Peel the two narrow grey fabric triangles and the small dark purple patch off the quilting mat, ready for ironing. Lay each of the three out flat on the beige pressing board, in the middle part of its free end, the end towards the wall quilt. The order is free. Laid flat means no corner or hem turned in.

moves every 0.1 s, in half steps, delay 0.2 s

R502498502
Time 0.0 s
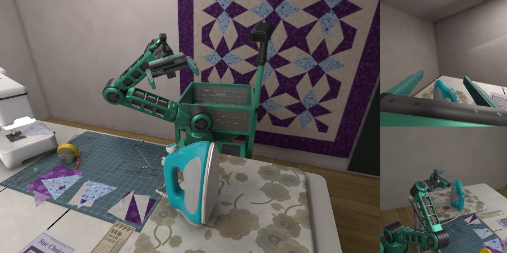C526 R488546422523508403405524480128e406587529

hold
R499496506500500502500
R499494508498500504500
R499490510497500506500
R499488510497502508500e500498500
R498484514497502510500e503492510
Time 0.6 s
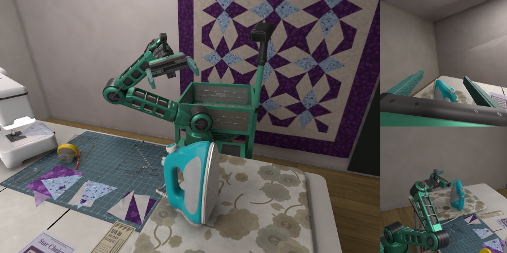C526 R488545422522507403405523480128e407587530

R498482516496502514500e502492512
R498480518496502516500e502492512
R500478520496502518500e506488517
R499478522495502522500e507486523
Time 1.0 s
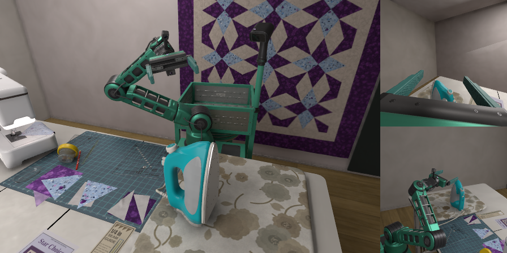C526 R487542424520507402403513481128e408583537

R501476524493502523500e511482528
R501474522493502525500e512480530
R501474522495502528500e516474534
R505474525494504530500e522470537
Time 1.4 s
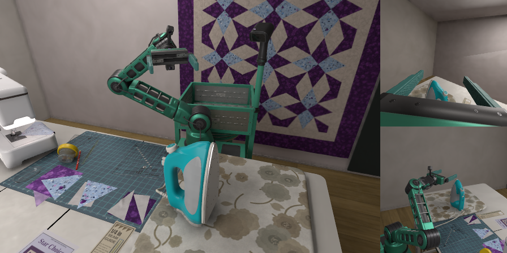C526 R487538428518506402402497482128e411577547

R505474525494504532500e524468537
R509474523496502536500e529464540
R509476521497502538500e535462543
R512478520497504538500e539460541
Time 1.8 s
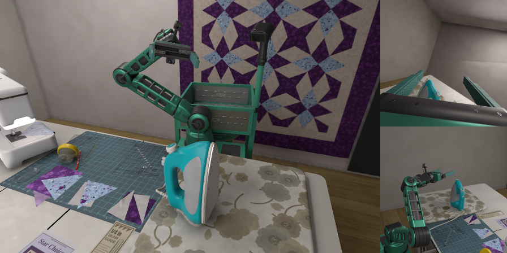C526 R488533433514506401405474485128e417570560

R514480518497504540500e543458540
R514482516499502542500e549456540
R515486512501502542500e554454539
R517490508502504545500e560450536
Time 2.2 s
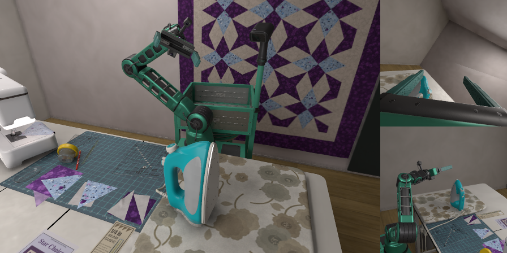C526 R490529436510507401414450488128e425563570

R518494504502502547500e565450528
R518498500504502547500e569450525
R515502496506502547500e574448519
R517506492510500550500e581446514
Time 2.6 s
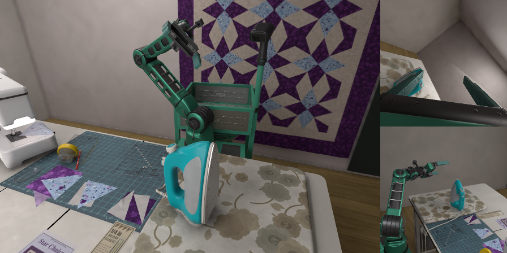C526 R494527437505511401436424488128e438554583

R514510488512500550500e584446508
R512518483512500550500e587446501
R507522479514498548500e586448493
R501528476516498548500e587448485
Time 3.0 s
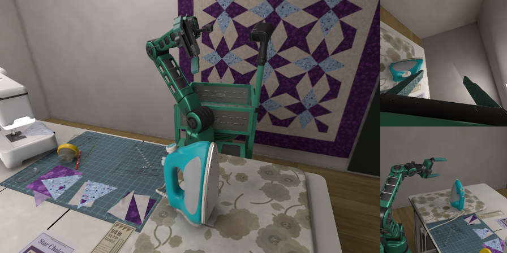C526 R497529435499519402466407483128e456545590

R497532473518498547500e586448476
R494536471520496547500e587448468
R490540470523494543500e586450460
R484544470523494541500e582454454
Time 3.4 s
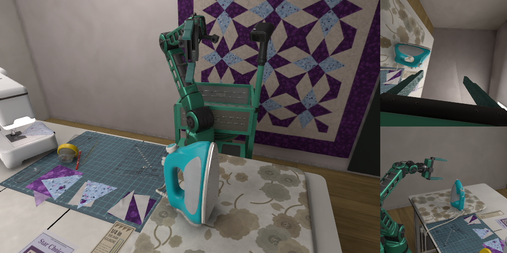C526 R497535429491528404501404472128e473537592

R479548471523492541500e577456445
R473550472525492539500e570458438
R467554472526490535500e567460432
R465556473526490533500e562462425
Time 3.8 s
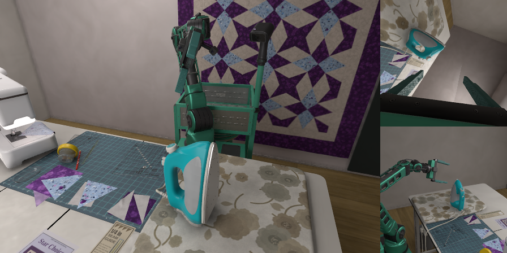C526 R493546421484542410536418455128e494528587

R461556477526490531500e554464422
R458560481529488530500e549466417
R454558484527488526500e541470414
R453558488525488523500e533474413
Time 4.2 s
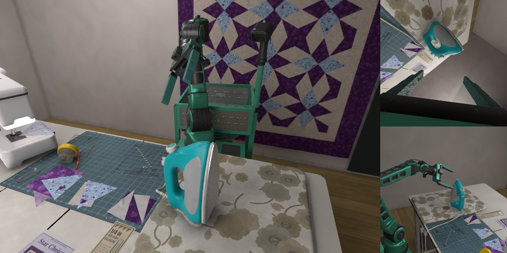C526 R486557416479553417556437446128e503524580

R451558490526486521500e527476413
R448558494526486519500e521478410
R448556498526486517500e513480409
R451554502525486513500e507484412
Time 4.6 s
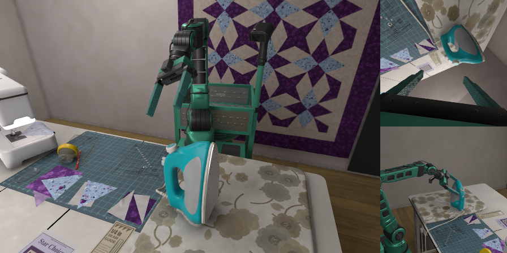C526 R476570412476564427571460442128e511520569

R451552502523486513500e503486414
R453550506519486510500e496488419
R457548509519486508500e492490422
R456546511519486506500e488492422
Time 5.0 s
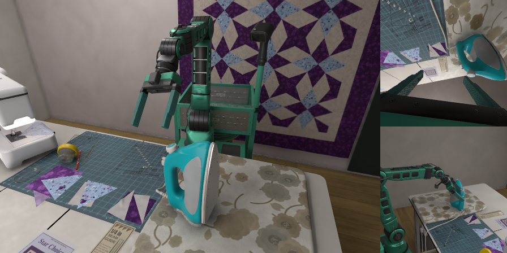C526 R465582411476574437580479444128e514518557

R460540511517488506500
R462536513513488506500
R466534514514488504500
R468530514512490503500
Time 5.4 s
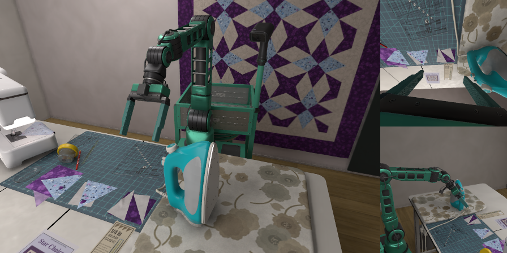C526 R456592413478580445587491451128e513517548

R472528513510492503500
R476524513508492501500
R478520511508494501500
R483516510506494501500
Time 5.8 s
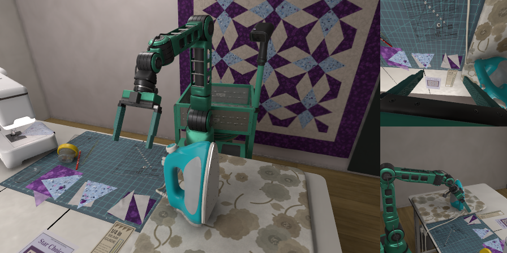C526 R449600415480584450591497458128e511516543

R487512510506496501500
R491508509504496500500
R495506505
hold
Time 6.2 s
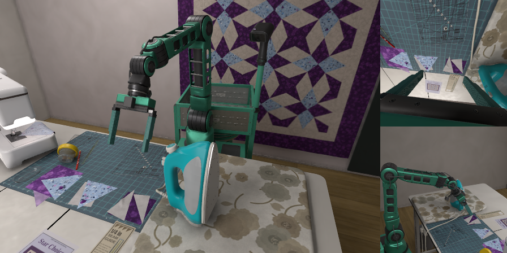C526 R444604417482587454593500462128e509516539

hold
hold
hold
hold
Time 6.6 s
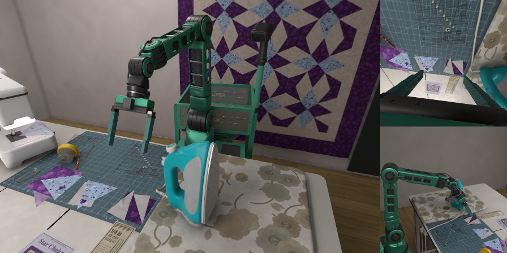C526 R444605417482587454593500463128e509516538

R500496504
R499494506
hold
hold
hold
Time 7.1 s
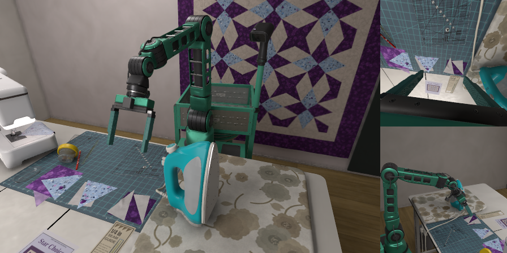C526 R444604418482587454593500463128e509516539

R501506494500500500460
R500514482502500500460
R501528462502500500460
R499538445
R498548431
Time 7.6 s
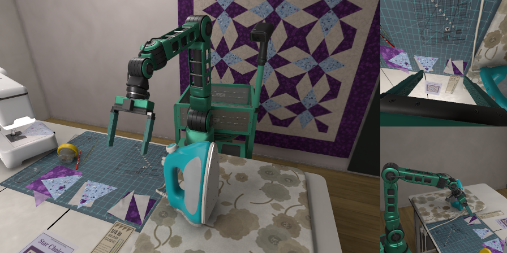C526 R444607415482588455593500463128e508516534

R497554423498500500467e453518391
R498558421
R496558423
R499556425
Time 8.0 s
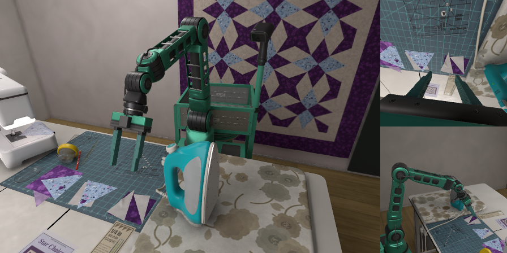C526 R444616402482588456593500463070e503518522

R496554433500500502500
R494546451
R492540467
R494524485
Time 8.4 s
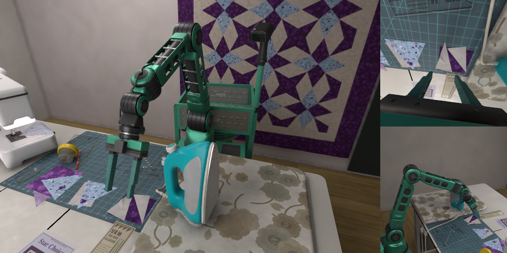C526 R443630384482588456593501463070e496524502

R497514494
hold
hold
hold
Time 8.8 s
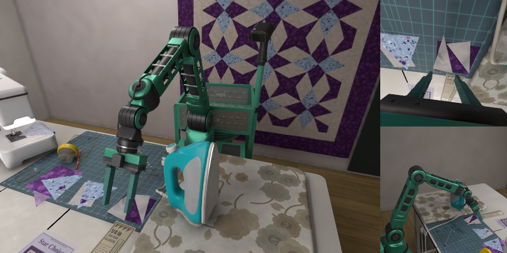C526 R441635380481588456593501463070e494525499

hold
R500506500
R499514496
R497522494
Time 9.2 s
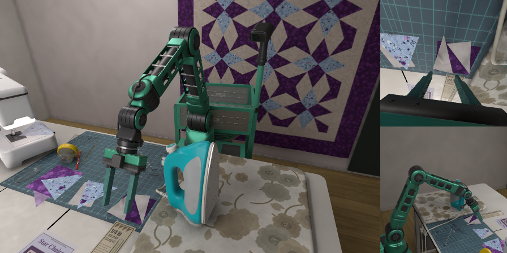C526 R441636380481588455593501463070e494525498

R497524494498500500500
R499524496
R500516500
R502512502
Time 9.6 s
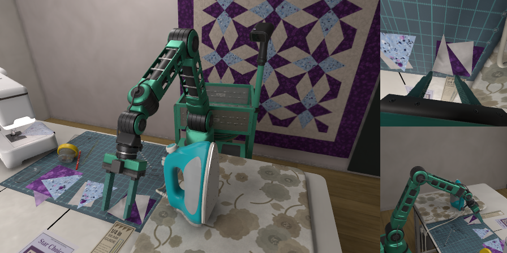C526 R441641379482587455593500463070e492527495

hold
hold
R502508502
R500504502502500500509
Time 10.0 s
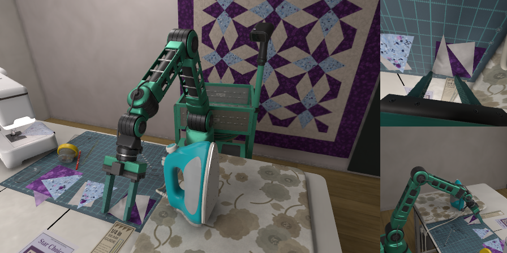C526 R441641379481587454593500463070e492527495

R498504504
R493504505502500500518
R489504507
R491504507500500500508
R487504508
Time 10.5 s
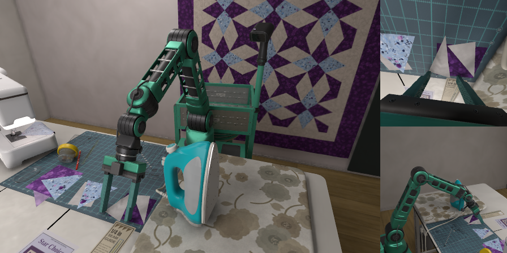C526 R440641379482587455593500463088e492527495

R487504508502500500509
R487504508
R489504509502500500508
R489504509
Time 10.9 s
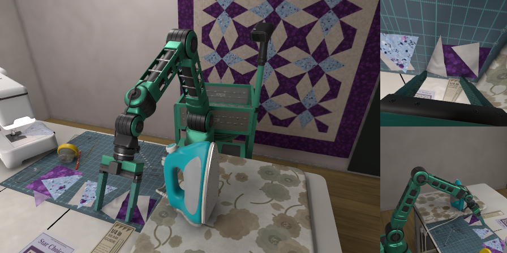C526 R438641379482587454593500463105e491527495

R489502507
R491492507
R495482509500502500500
R493474521500510500500
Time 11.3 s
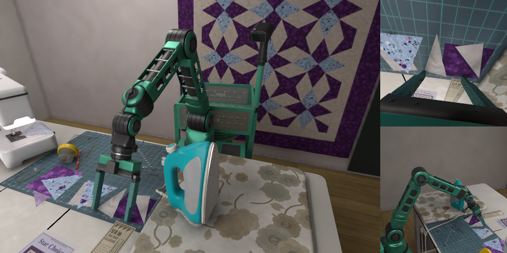C526 R436641380482587455593500463113e491527495

R487474539500518500460
R484482550502524500460
R481488552502526500460
R487496539502518500460
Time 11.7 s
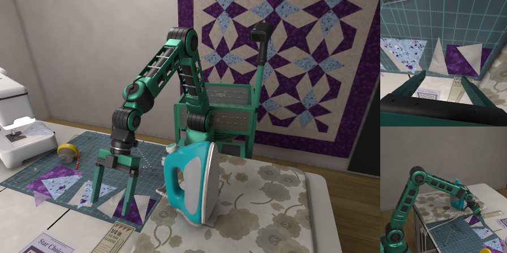C526 R434637384479588456590500457113e492525499

R493498523500510500460
R499500510500504500460
R500498504500500500460
hold
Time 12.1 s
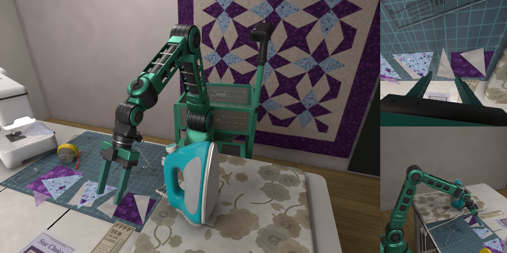C526 R432636392474588460584500445073e495523503

R500498502500500500460
R502498502500500500474
hold
hold
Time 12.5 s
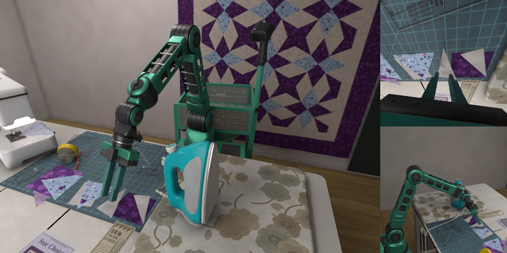C526 R431636392474588460584500445017e495523503

R498502498500506500500
R499506494500510500500
R499514492500510500500
R499514494500508500500
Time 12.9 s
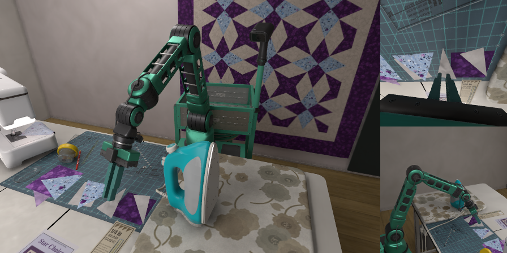C526 R431637392473588461582500443014e495524502

R500516496
R502512500
R500506502
hold
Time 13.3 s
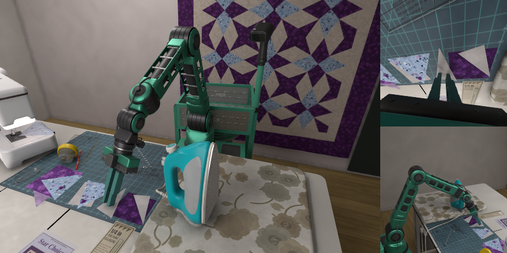C526 R431641390471588463580500439014e494525499

R500500502500500500493
R500500502500500500493
R500500502500500500493
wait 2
R502500502500500500495
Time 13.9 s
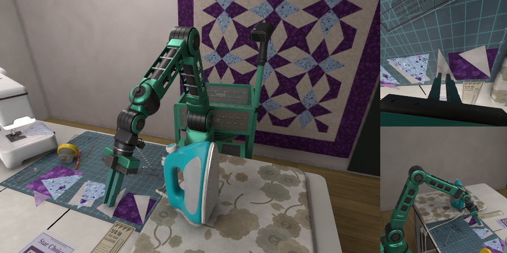C526 R431641390471588463580500439014e494525499

hold
hold
R500498504
R501490506
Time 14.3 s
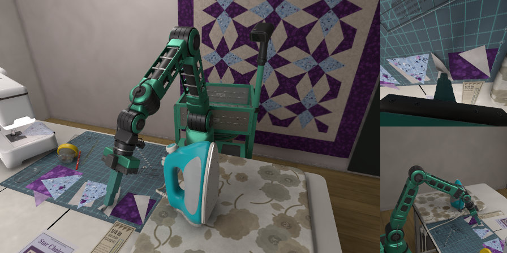C526 R431641390471588463579500439000e494525499

R505480511
R508464517
R509446523
R511434528
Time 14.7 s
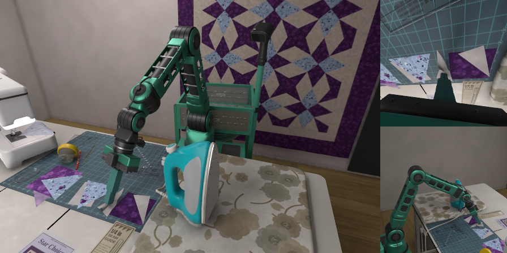C526 R432638391471588463580500439000e495524502

R512432530
R512424534
R512418534
R512420534
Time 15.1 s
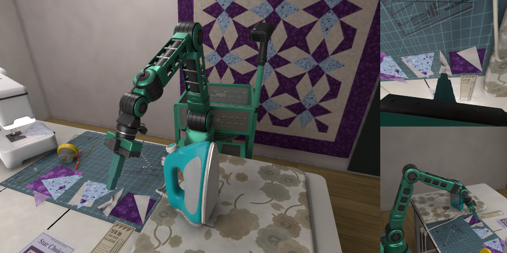C526 R434627396471588462580500439000e499521509

R510432530
R507450521
R506468515
R503486506
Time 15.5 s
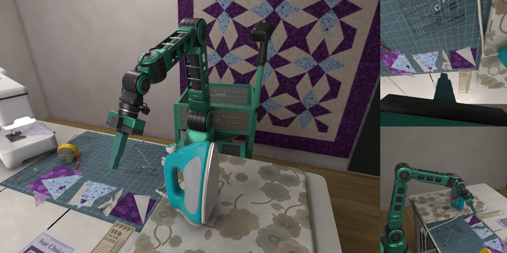C526 R436611403471588462579500439000e503518520

R501494504
hold
hold
R499506496500500500522
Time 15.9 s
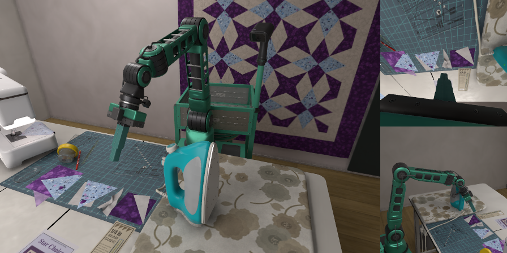C526 R437607404471588463580500439000e504518522

R495518489
R489536478500498502500
R485548472498496502500
R484558468498496500500
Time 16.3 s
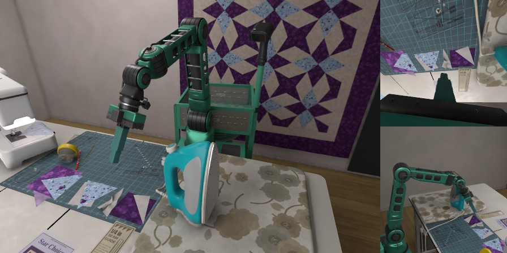C526 R436609403471588463580500439000e503518521

R482558468500496500500
R482560464500496500500
R484558464498496500500
R486552470498496502500
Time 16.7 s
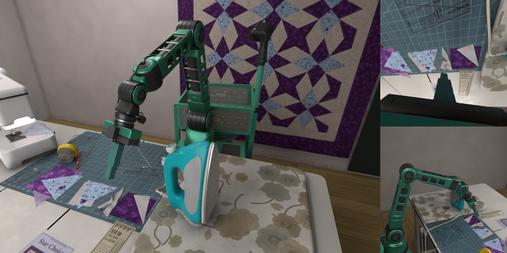C526 R433621396472588462581501442004e499521511

R487546474
R492530485
R497516494
hold
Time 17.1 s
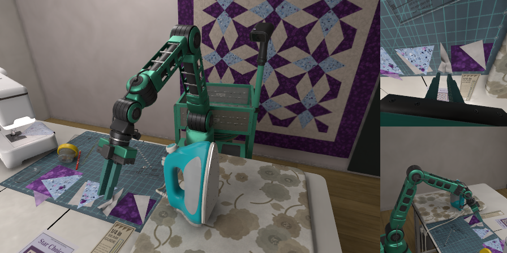C526 R430633389472588461583501444022e494524501

R502500502500498500500
hold
hold
R498502500
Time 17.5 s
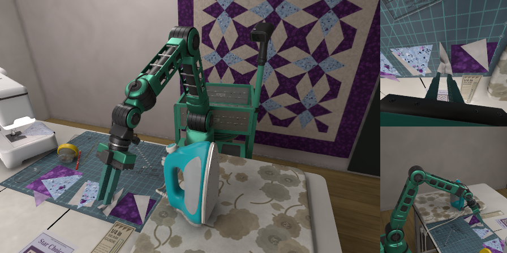C526 R429635387473588460583501444022e494525499

R494510497
R495516495
R497518496
R498516498
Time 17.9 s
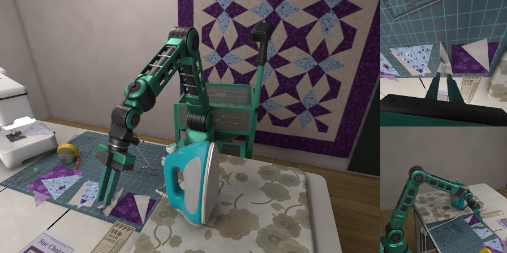C526 R429637387473588460583501444022e493525498

R500514502
hold
R500500502
hold
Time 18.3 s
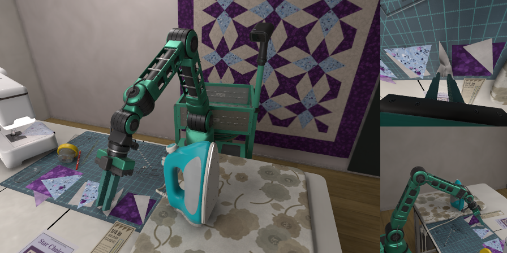C526 R428641386473588460583501444022e492527496

R500498502500500500490
R500498502500500500490
R500498502500500500490
hold
R502496502498500500494
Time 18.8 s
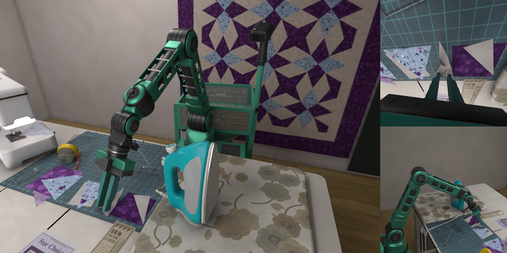C526 R428641386473588460583501444022e492527496

R502496502498500500494
R500496502500500500495
R500498502
hold
